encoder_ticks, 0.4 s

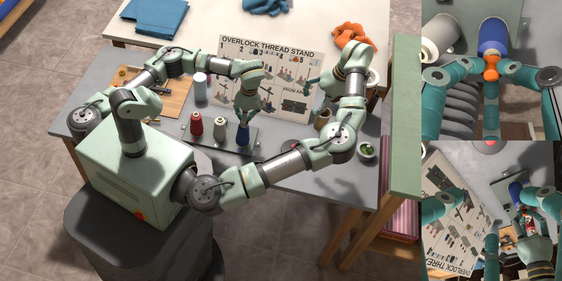R joints 111 43 -98 63 -105 122 20, 569 -313 304, -5 29 -96, -78 59 22, 67, tips 0 -41 147, 36 21 147, -36 21 147. L joints 90 -3 -84 77 -131 119 -1, 481 -95 159, -3 2 -100, 77 -64 -4, 15, tips 0 15 146, 14 -8 148, -14 -9 148. Torso joints 286. Base. Camera -373 -507 1321, 49 32 -81, 54 -84 -1
3306,2540,938,2770,856,3436,2273,67,0,-41,147,36,21,147,-36,21,147,3070,2016,1087,2923,561,3407,2042,15,0,15,146,14,-8,148,-14,-9,148,286,0,0,2048

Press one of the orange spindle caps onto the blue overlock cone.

3306,2540,938,2770,856,3436,2273,67,0,-41,147,36,21,147,-36,21,147,3057,2014,1080,2919,557,3397,2044,20,0,-11,130,-19,11,121,19,11,121,286,0,0,2048
